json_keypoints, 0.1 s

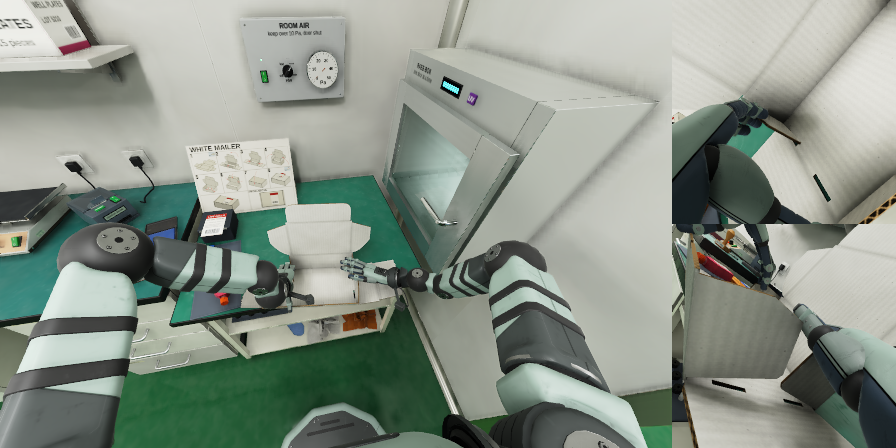R 502 -151 807, 12 54 -84, 59 64 50, 24, tips 47 87 63, 22 118 85, 4 129 84, -16 125 78. L 496 67 847, 2 0 -100, -100 10 -2, 81, tips 17 31 88, 17 -109 91, 4 -109 92, -10 -111 88. Base. Camera 134 -15 1492, 69 -12 -72, -17 -99 0
{"right": {"points": [486.7, -215.0, 907.7, 488.7, -164.8, 796.5, 514.5, -136.7, 818.4], "thumb": [46.5, 87.1, 62.6], "index": [22.5, 118.0, 84.7], "middle": [3.6, 129.5, 84.1], "ring": [-15.9, 124.6, 77.5]}, "left": {"points": [494.3, 66.9, 966.9, 446.1, 71.6, 846.1, 546.2, 61.8, 847.8], "thumb": [16.6, 31.2, 88.5], "index": [16.9, -108.5, 90.5], "middle": [4.4, -109.4, 91.6], "ring": [-10.4, -111.2, 87.7]}, "base": [0.0, 0.0, 0.000]}

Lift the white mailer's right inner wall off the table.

{"right": {"points": [484.1, -214.4, 903.5, 484.6, -164.7, 792.0, 510.7, -136.4, 813.5], "thumb": [46.4, 87.3, 63.0], "index": [22.8, 120.1, 81.5], "middle": [3.5, 128.8, 85.0], "ring": [-14.2, 118.7, 84.9]}, "left": {"points": [494.9, 68.3, 963.8, 448.3, 73.1, 842.4, 548.3, 62.8, 845.2], "thumb": [15.5, 30.2, 89.0], "index": [14.5, -109.5, 89.6], "middle": [5.4, -112.9, 89.6], "ring": [-10.2, -111.1, 87.4]}, "base": [0.0, 0.1, 0.000]}
